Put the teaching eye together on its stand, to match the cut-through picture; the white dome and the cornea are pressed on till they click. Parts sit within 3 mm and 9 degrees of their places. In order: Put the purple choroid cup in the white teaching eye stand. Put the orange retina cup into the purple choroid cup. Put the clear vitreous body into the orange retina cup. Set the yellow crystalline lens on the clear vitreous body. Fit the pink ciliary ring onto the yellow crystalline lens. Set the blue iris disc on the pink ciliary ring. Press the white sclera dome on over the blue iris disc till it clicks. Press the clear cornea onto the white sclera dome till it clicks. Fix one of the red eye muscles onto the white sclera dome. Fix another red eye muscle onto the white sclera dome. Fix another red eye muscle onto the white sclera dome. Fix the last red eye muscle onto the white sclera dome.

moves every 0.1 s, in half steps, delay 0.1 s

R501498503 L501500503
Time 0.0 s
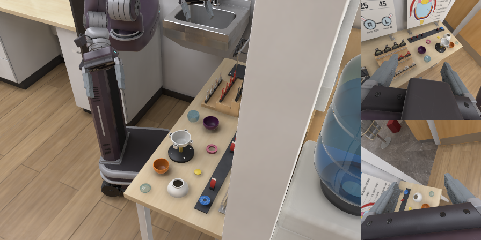C543 R440666462518559422405531501094e438573543 L515675597526554420408489462094e479578650

B498496500
B491484500
B483470500
L492496490 B477459499
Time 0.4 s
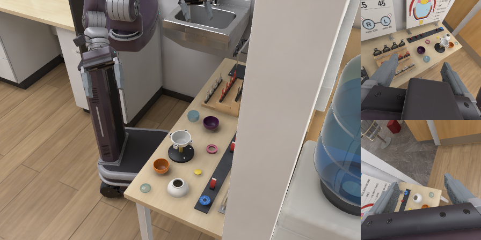C543 R438665458518559421405530501094e434573537 L512676594526554420408488462094e475578645

B475455499
B476457499
B481466500
B489480500
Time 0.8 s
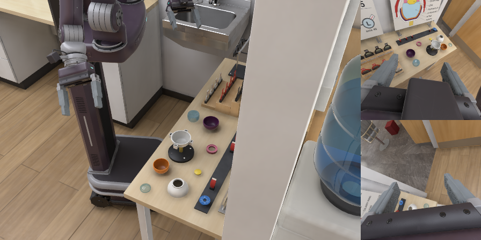C543 R424667438518560422405531501094e422573521 L499675574526554420408490462094e464578628

hold
hold
hold
hold
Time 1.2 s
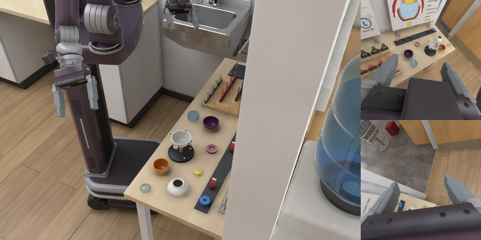C543 R425665440518559421405530501094e421573520 L500675575526554420408488462094e463578627

hold
hold
hold
hold
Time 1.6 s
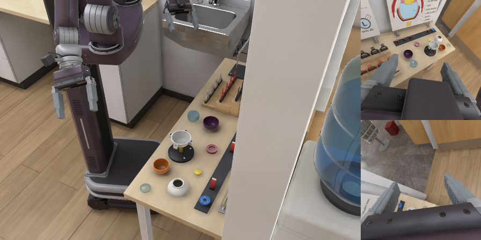C543 R424666438518559422405531501094e421573519 L499675573526554420408489462094e463578627

hold
hold
hold
R506502501501498498500
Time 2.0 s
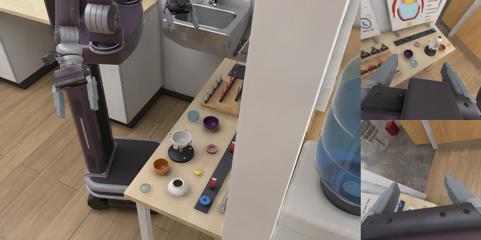C543 R424666438518559422405531501094e421573519 L499675574526554420408489462094e463578627

R522506502504496498500
R546514502509490496500
R571522506515484495500
R594530511519480493500
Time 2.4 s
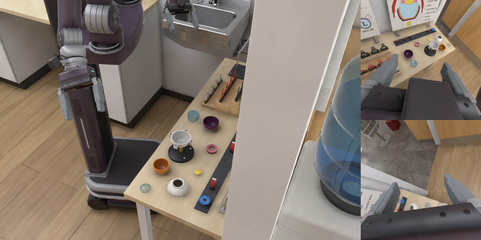C543 R430668438523563425405532498094e422573518 L499675574526554420408489462094e463578627

R612538520523476493500
R628546532528472496500
R640552547531470500500
R650556562531468503500
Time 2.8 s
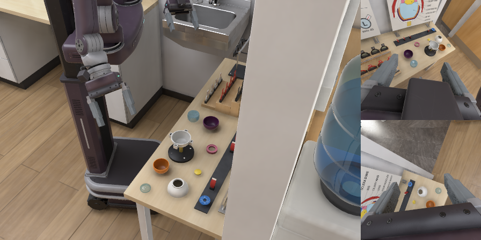C543 R458678445537575446408536487094e431575511 L499675574526554420408489462094e463578627

R651558579532466508500
R646558595529466513500
R639558607524466517500
R628558617521466520500
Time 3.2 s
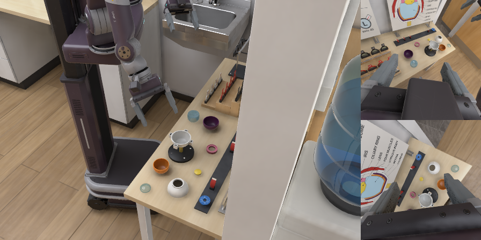C543 R484689460539587469409532475094e443578507 L499675574526554420408489462094e463578627

R616556624514466523500
R604554628509468524500
R592548629502470523500
R578544628496472518500
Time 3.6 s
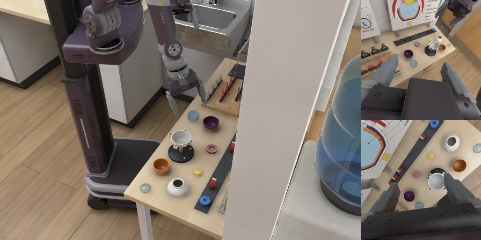C543 R510702489526595484412516455094e470585514 L499675574526554420408489462094e463578627

R568538622492474514500
R556532615489476510500
R545526606489478507500
R538522594488480504500
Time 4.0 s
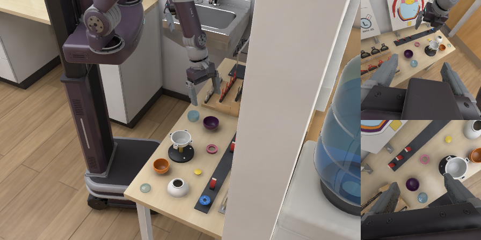C543 R522710513520596480420504440094e481592530 L499675574526554420408489462094e463578627

R531518583490482501500
R523514566494486499500
R514508549495490497500
R507504530497494498500
